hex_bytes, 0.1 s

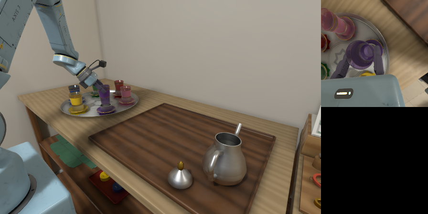R -259 226 730, 62 76 16, 26 0 -97, 54. Base. Camera 346, 0 39 92, 100 0 0

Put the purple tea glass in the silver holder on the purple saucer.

7F0804817800800800606800800800
